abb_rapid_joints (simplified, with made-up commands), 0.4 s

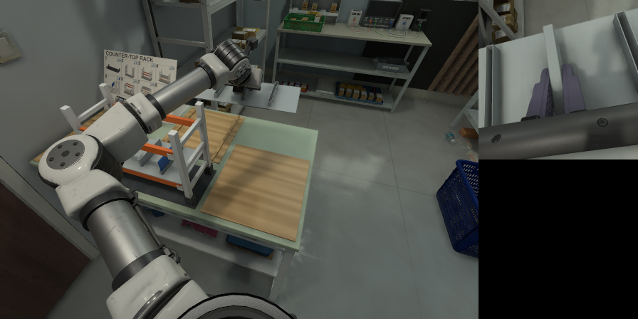R joints -47 96 79 94 110 58 -35, 931 -58 1124, 73 -24 -65, -32 -95 -1, 12. Torso joints 673. Base. Head -2 45. Camera 252 -4 1467, 71 -3 -70, -4 -100 0
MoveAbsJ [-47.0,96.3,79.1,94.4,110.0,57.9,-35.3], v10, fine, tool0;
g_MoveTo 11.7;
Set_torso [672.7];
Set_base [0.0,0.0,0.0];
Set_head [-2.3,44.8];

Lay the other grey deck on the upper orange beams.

MoveAbsJ [-55.3,97.8,72.3,91.5,97.7,60.1,-19.8], v300, fine, tool0;
g_MoveTo 0.4;
Set_head [-2.3,44.9];
